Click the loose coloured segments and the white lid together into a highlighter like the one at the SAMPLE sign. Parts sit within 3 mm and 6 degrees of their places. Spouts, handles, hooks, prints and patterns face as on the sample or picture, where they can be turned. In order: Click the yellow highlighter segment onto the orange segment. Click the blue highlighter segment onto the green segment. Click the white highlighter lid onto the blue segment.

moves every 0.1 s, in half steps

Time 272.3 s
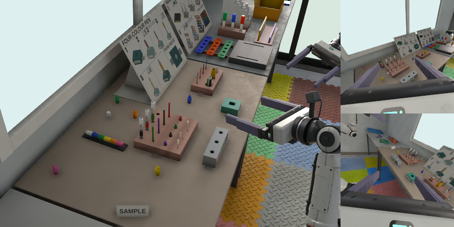C537 R630683557422540451444490582128e733706565 L554649455443528577580498560128e590693363

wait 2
L501500502
L502502506499500498500
L504502509497502497500
L505504513495502498500
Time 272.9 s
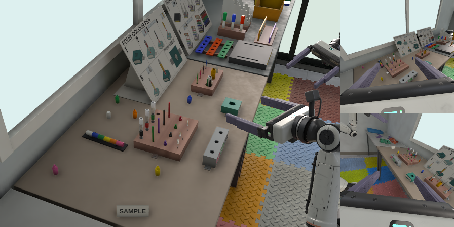C537 R630683557422540452444490582128e733706565 L554649457444530577580498560128e589691363

L506506515494502496500
L507508517493502494500
L507508517493502494500
L507510517491500495500
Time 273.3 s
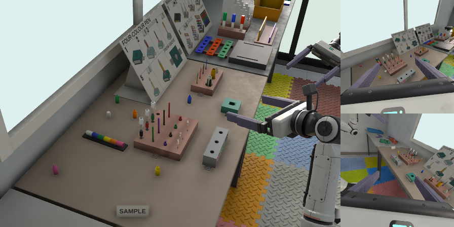C537 R630683557422540452444490582128e733706565 L556651460446536576581498559128e586687364

L506512515491500493500e487466505
L503514514488498492500e487462499
L502516510488496492500e488458503
L498518507486494491500e488458498
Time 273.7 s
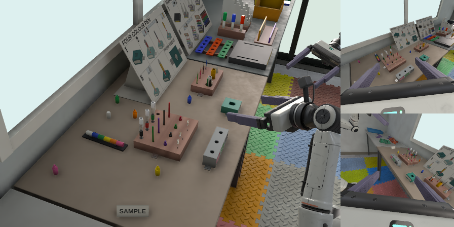C537 R630683557422540452444490582128e733706565 L556654463447545572580498560128e583679365

L496520501486492491500e491456499
L491520495486488491500e494452496
L489520487486486491500e498450494
L483520479486482491500e500452494
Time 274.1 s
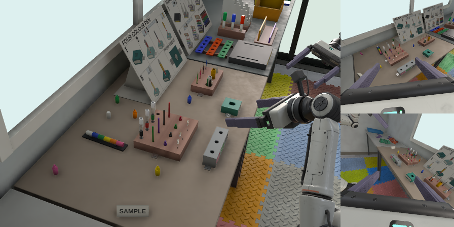C537 R630683557422540452444490582128e733706565 L555658462445556562574499567128e582669364

L480522471485480489500e502454488
Re498500501 L477520464485476489500e508452486
L474518455486474491500e509456486
L473518448487472490500e513460480
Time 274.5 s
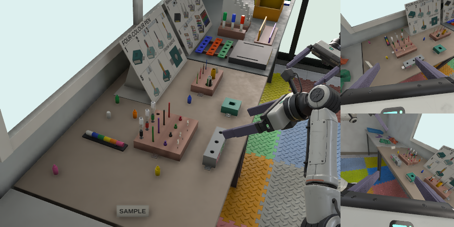C537 R630683557422540452444490582128e733706565 L550662454440567545561502579128e583659362

L470518441489468489500e516462476
L471514436492466490500e516468481
L473514431492466490500e519470477
L476514428494466490500e521474477
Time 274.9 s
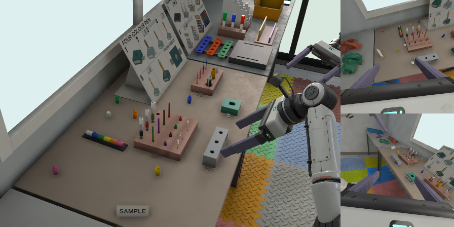C537 R630683557422540452444490582128e733707565 L544666441437574525541504591128e587651357

L480514426496466489500e521480477
L482516427497466488500e522482479
L486514426498466490500e522486479
L489514429498466490500e518492480
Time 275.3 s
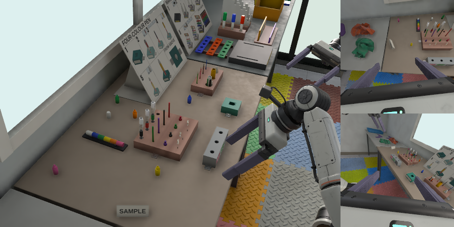C537 R630683557422540451444490582128e733707565 L540669424439579508516503599128e592647352

L493516432500468489500e519492482
L495516438501470491500e519494482
L497514443502472493500e517498483
L499516449503474490500e516498485
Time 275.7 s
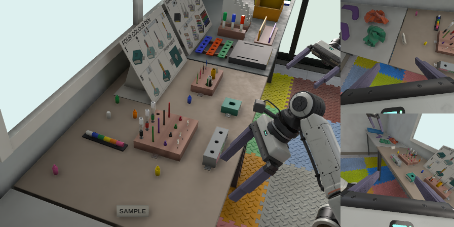C537 R630683557422540451444490582128e733706565 L539672411445583495493502600128e596647348

L501516454503478490500e514502486
L504514460502480493500e511504489
L504514466502482493500e509504490
L504512471502484495500e508502493
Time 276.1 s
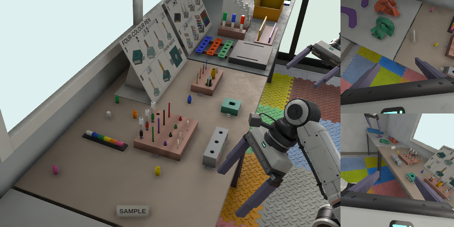C537 R630683557422540452444490582128e733707565 L539675402450586489479500598128e599647346

L503510475500488496500e506504493
L503508481500490496500e505500496
L502506488
L502502493500496500500
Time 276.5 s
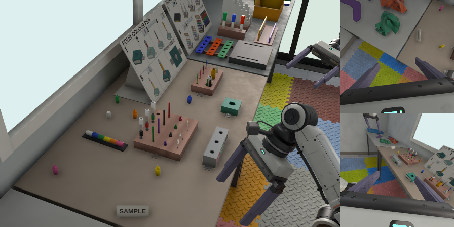C537 R630683557422540451444490582128e733707565 L540677397455588486471500596128e600648344

L501502497500498500500
L500500500
hold
hold
hold
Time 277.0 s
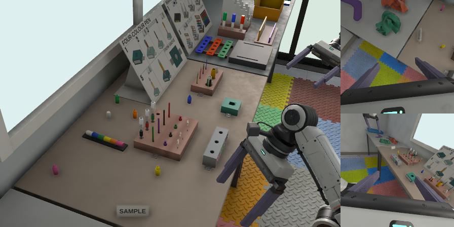C537 R630683557422540452444490582128e733707565 L540677397455588486470500595128e600648344

B504500500
B514500500
B526500500
B538500500
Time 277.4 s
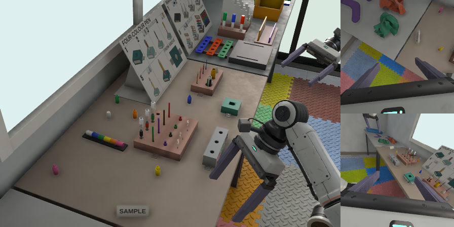C537 R624683561422540452444490582128e728707568 L534677401455588486470500595128e595648347

B548500501
B556500501
B562500500
B564500500
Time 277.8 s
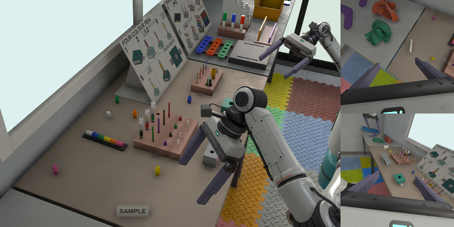C537 R602683574422540451444490582128e708707581 L513677414455588486470500595128e576648360

B564500501
B562500501
B557500500
B549500500
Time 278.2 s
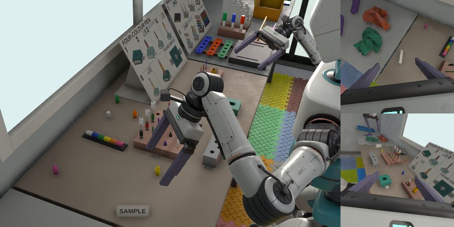C537 R580683588422540451443490582128e685706596 L491677428455588486470500595128e553648374

B540500500
B529500501
B518500500
B506500498
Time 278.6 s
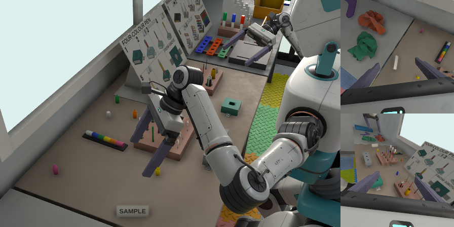C537 R570683594422540451443490582128e673706603 L481677434455588485470500595128e541648382

B500500488
B499500472
R501500502 L499500503 B500500455
B500500443
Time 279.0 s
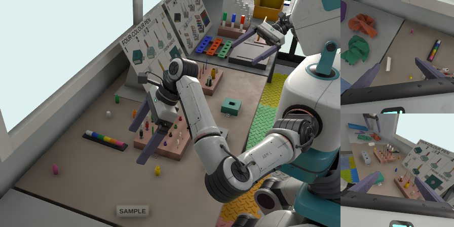C537 R579683599419540457450490586128e683706600 L478677446454588489477500597128e534648389

R503500501 L501500502 B500500436
L501500502 B500500434
B501500438
B501500447
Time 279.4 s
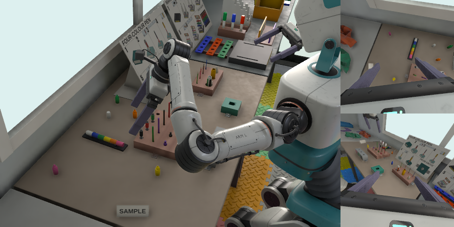C537 R605683608412540476469490595128e704707588 L474677480453588499498500600128e517648410

B500500460
L499500498 B500500476
hold
R496500500 L499500496
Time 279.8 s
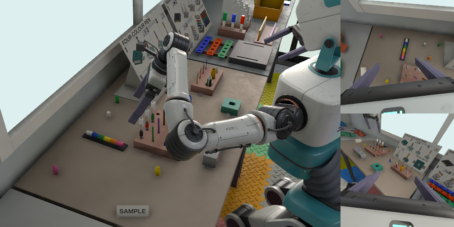C537 R613683609410540481475490596128e712707582 L473677490453588502504500600128e511648420

hold
R500500500
hold
hold
L505510491500494500460
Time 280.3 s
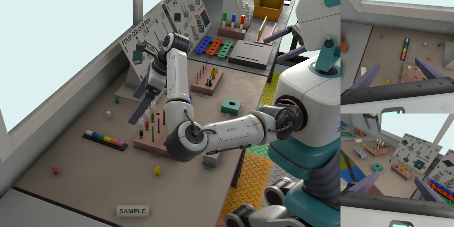C537 R612683609410540481475490596128e712707582 L473677489453588502504500600128e512648419

L512524482500486500460
L521542470501476497460
L530556460500470496500
L535566452500466496460
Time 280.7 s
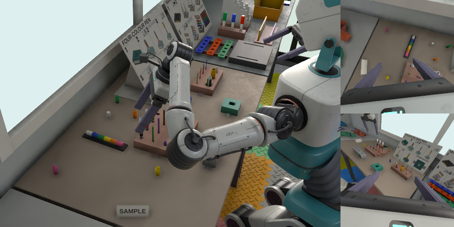C537 R612683609410540481475490596128e712707582 L478686483454589495488499599101e512654417

L536566454501466497460
L527550466499474498460
L518534476499484498460
L512524480499488498460e505514491
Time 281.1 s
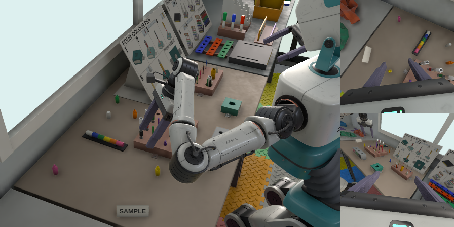C537 R612683609410540481475490596128e712706582 L484697476457589487469499595070e514662414

Re502498499 L512522482499488498470e508502488
L513522484499488498500e506500489
L518530480499486498500e508504486
L524542469501478497500e512510482
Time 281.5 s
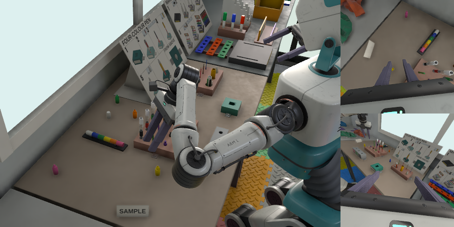C537 R612683609410540481475490596128e712706582 L487702472459590483460500592040e516663411

L528552463501470497500e515514479
L525546466501474497500e514510482
L517530478499482498500
L509516490
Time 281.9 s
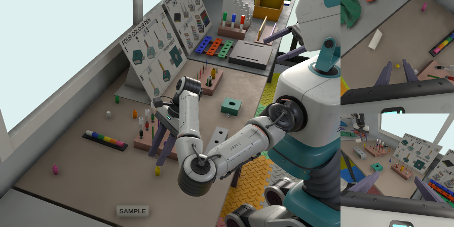C537 R612683609410540481475490596128e712706582 L492711465464590476444500583040e519665407

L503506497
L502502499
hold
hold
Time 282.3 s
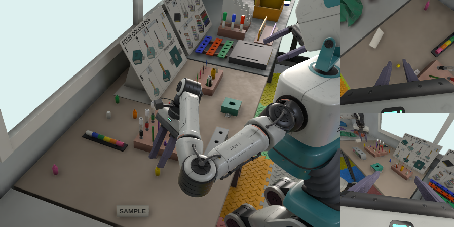C537 R612683609410540481475490596128e712706582 L492712465465590476444500583040e519665407

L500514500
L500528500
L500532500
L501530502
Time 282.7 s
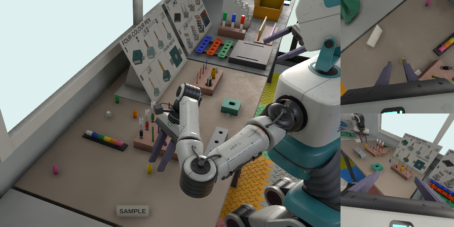C537 R612683609410540481475490596128e712706582 L492718465465590476444500583040e519665407

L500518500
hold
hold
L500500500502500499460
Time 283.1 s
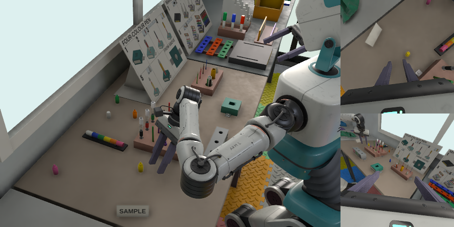C537 R612683609410540481475490596128e712706582 L492719465465590476444500583040e520665406

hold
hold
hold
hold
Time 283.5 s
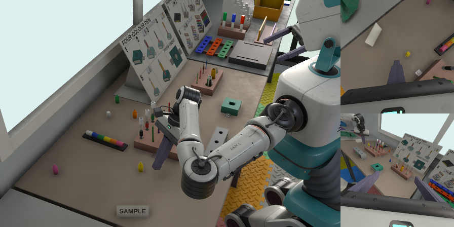C537 R612683609410540481475490596128e712706582 L492719465465591476444500583000e520666406

hold
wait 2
L499488503500510500540
L495476504500520500500
L483466507500528500500
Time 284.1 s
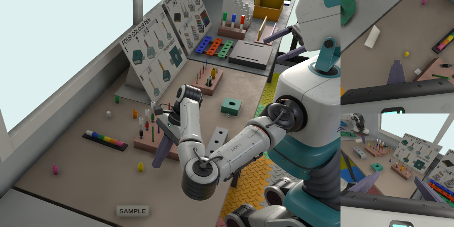C537 R612683609410540481475490596128e712706582 L492716465463591479450500586003e521666405

L468464511498534501500
L448478516498538501500
L440496517500538500500
L451504513500532500500
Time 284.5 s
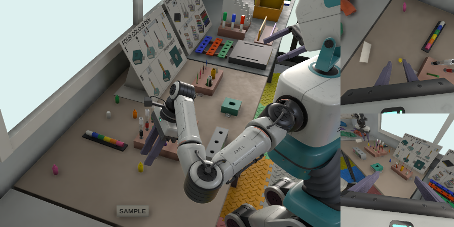C537 R612683609410540481475490596128e712706582 L482712468459591489475501597040e523667403

L468504511501524502500
L483502507501514502500
L494502502
L498500501
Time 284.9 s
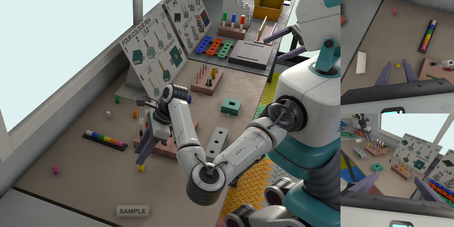C537 R612683609410540481475490596128e712706582 L477713470458590494486500599040e524667402

hold
hold
L500512500e502508499
L500526500
L500530500
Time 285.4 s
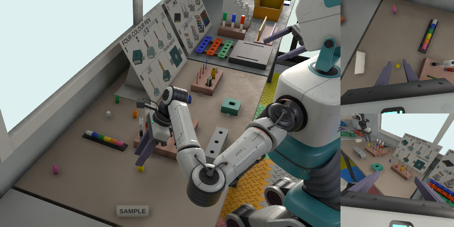C537 R612683609410540481475490596128e712706582 L477715470458590494486500599040e524668402

L502526499
L500516500
hold
hold
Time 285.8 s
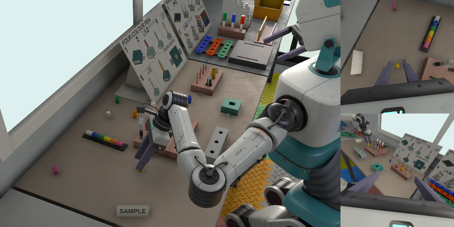C537 R612683609410540481475490596128e712706582 L477719470458590494486500599040e525668402

L502500499500500500460
hold
L500500500
hold
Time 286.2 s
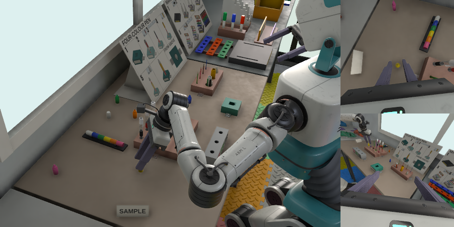C537 R612683609410540481475490596128e712706582 L477719470458590494486500599026e525668401

hold
hold
hold
hold
L500484500500504500500
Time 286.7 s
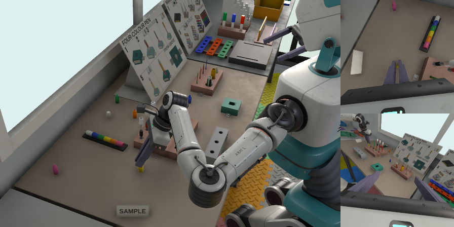C537 R612683609410540481475490596128e712706582 L477719470458590494486500599010e525668402

L499466503500508500500
L495442509500514500500
L485426517500522500500
L468428532500526500500
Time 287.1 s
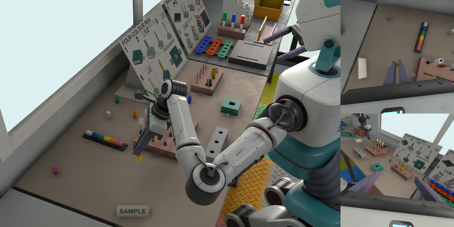C537 R612683609410540481475490596128e712706582 L475705472457590500500500600010e523667403

L451440551500528500500
L451458571500528500500
L458474585501530502500
L466486595501530502500
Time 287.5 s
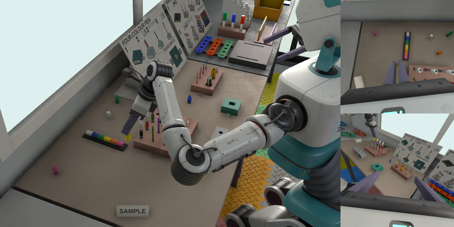C537 R612683609410540481475490596128e712706582 L466698486459591508518500598010e515661413

L474494598501530502500
L484500601501530502500e471470559
L492502600503530501500
L500506599503528501500
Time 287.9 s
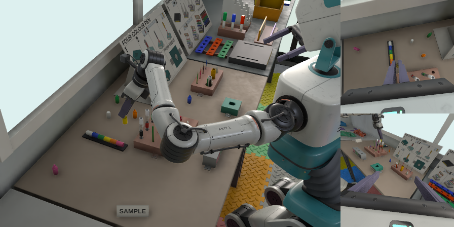C537 R612683609410540481475490596128e712706582 L462697510462591518542500591010e507655426

L508518598501528502500
L517524592501528502500
L526526582502524499500
L523522560502518499500
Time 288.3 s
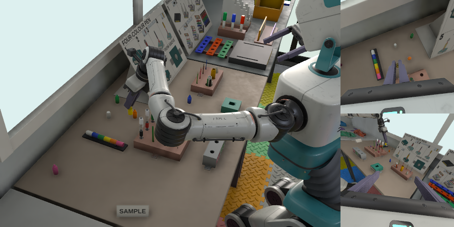C537 R612683609410540481475490596128e712706582 L466702529466591525559500581010e503652438

L517516538503512501500
L509508518
L505504507500502500500
hold
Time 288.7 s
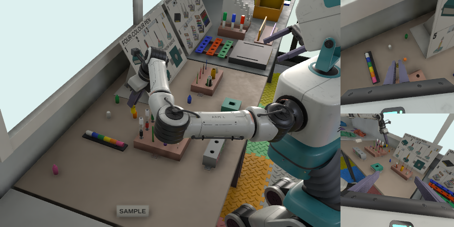C537 R612683609410540481475490596128e712706582 L467704533466590527562500578010e502652441

hold
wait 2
L502502510
L502504521
L501508536
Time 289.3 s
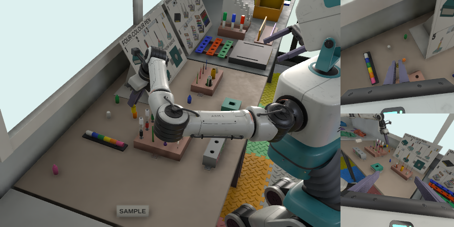C537 R612683609410540481475490596128e712706582 L468704535466590527562500579010e502652443

L503510546
L503514542
L501518530e498496527
L500518515e499498513
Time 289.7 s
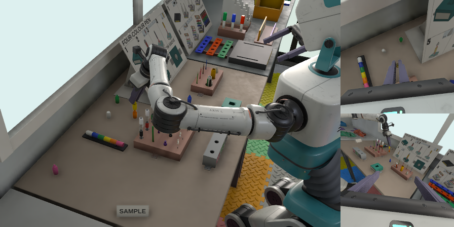C537 R612683609410540481475490596128e712706582 L468708543466590526562500579010e501651451

L500516506e500500504
L502518499
L500516500
L499518498
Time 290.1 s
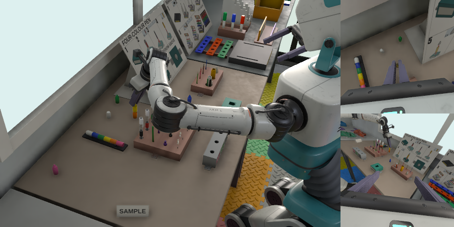C537 R612683609410540481475490596128e712706582 L468711544466590527562500579010e501652451

L499520496499500498500
L500522496497500497500
L502530493
L502530493
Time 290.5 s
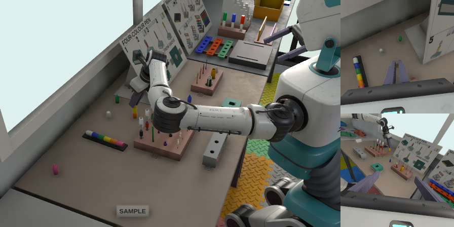C537 R613683609410540481475490596128e712706582 L468713544466590527562500579010e501653451

hold
hold
hold
L500512496497500497500
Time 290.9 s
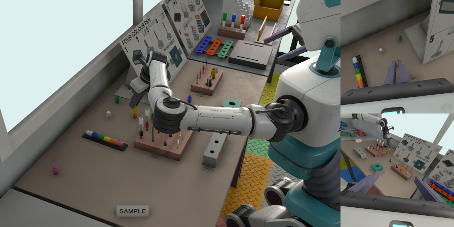C537 R612683609410540481475490596128e712706582 L468713544466590527562500578010e501653451

L499498498499498498500
L500480500
L499458498500496500500
L490438485498490501500
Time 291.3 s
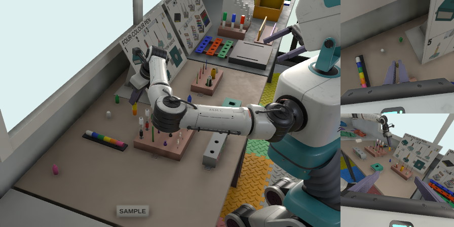C537 R612683609410540481475490596128e712706582 L468709544466590526561499580010e501652451

L476432466498486501500
L461450440500482500500
L447478420500480500500
L439496410500480500500
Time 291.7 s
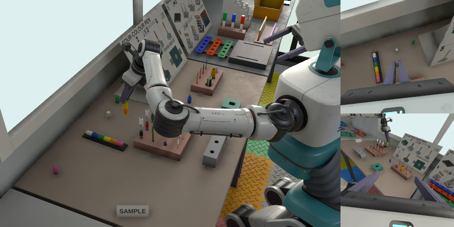C537 R612683609410540481475490596128e712706582 L459699529463590521548500587010e502650445

L439498410500480500500e510508444
L441498409500478500500e511506451
L441500409498478501500
L438502408498480501500
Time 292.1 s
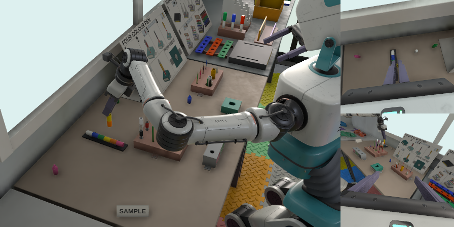C537 R612683609410540481475490596128e712706582 L446698509460590515534500594010e504652434

L439500410500480500500
L441500409501480502500
L441500409499480503500
L441500409498478501500
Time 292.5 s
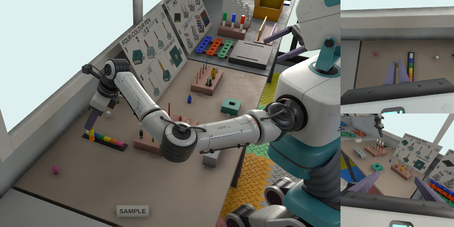C537 R612683609410540481475490596128e712706582 L433698489458590509520500598010e507655427

L441498409498478501500
L441498411498482501500
L446500416500484500500
L458500437501488502500
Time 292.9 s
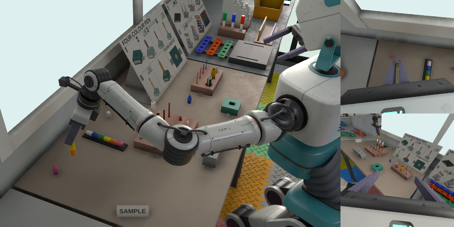C537 R612683609410540481475490596128e712706582 L421698470458591503506499600010e508656425

L472500457499494503500
L485498478
L495500493500498500500
hold
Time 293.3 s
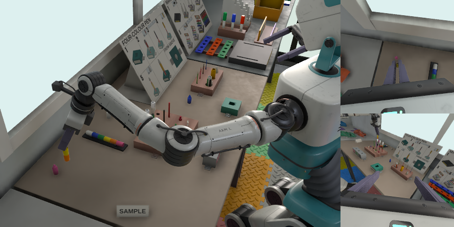C537 R612683609410540481475490596128e712706582 L418698466457590502504500600010e508656424

L501500502
hold
hold
L489500500
L478502498
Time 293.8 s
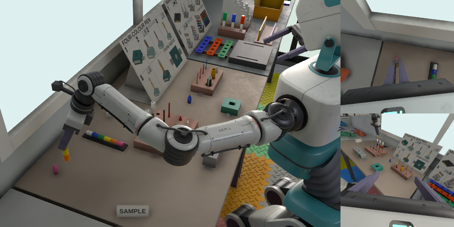C537 R612683609410540481475490596128e712706582 L418698466457590502504500600010e507656425

L464506497
L455508494e489484537
L457512495
L469514497
